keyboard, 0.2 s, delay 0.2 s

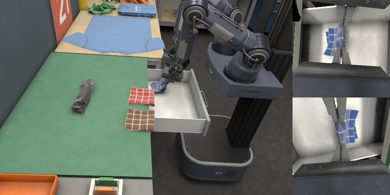R 179 749 1211, -21 97 -10, -98 -21 1, 3. L 178 751 1127, -18 86 47, 98 21 -1, 4. Base. Camera 1443, 5 61 79, 100 -7 0

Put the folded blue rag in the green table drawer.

R> d11 f10 w1 x3 L> d12 f10 x4
